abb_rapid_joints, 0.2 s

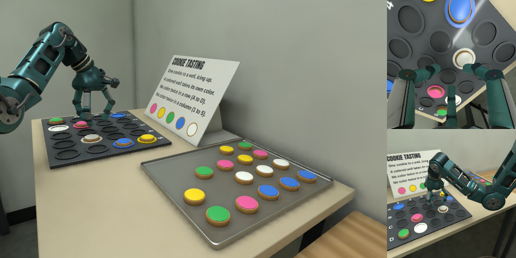R joints -40 12 117 -26 -96 -147, 404 207 72, 0 0 -100, -100 7 0, 53, tips 0 -35 152, 31 18 152, -30 17 152. Torso joints 710. Base. Camera 140 -502 296, 67 66 -33, 72 -70 5
MoveAbsJ [-39.7,11.6,116.8,-26.4,-96.3,-146.7], vmax, fine, tool0;
g_MoveTo 53.0;
Set_thumb [0.0,-34.9,152.5];
Set_index [30.5,17.6,152.2];
Set_middle [-29.6,17.1,152.2];
Set_torso [710.5];
Set_base [0.0,0.0,0.0];

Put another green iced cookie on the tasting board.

MoveAbsJ [-31.0,9.5,119.8,-24.8,-96.0,-149.7], vmax, fine, tool0;
g_MoveTo 52.4;
Set_thumb [0.0,-34.6,152.5];
Set_index [30.8,17.7,152.5];
Set_middle [-29.6,17.1,152.6];
